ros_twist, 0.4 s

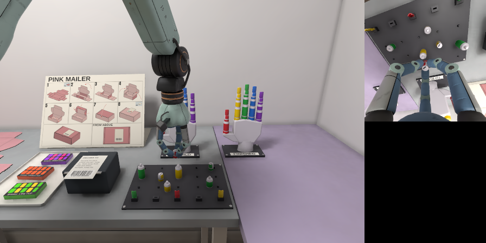R 448 31 95, 0 -1 -100, 27 96 -1, 10, tips 0 -12 146, 12 6 147, -12 7 146. Base. Camera -16 -276 400, 80 48 -36, 51 -86 -3

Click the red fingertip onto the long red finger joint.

twist: {linear: {x: 0.143, y: 0.165, z: 0.099}, angular: {x: 0.02, y: -0.01, z: -0.64}}
gripper: {position: 0.000}
thumb: {thumb_x: 0.000, thumb_y: 0.000, thumb_z: 0.000}
index: {index_x: -0.001, index_y: 0.002, index_z: -0.002}
middle: {middle_x: 0.000, middle_y: 0.000, middle_z: 0.000}
cmd_vel: {linear: {x: 0.000, y: 0.000}, angular: {z: 0.000}}
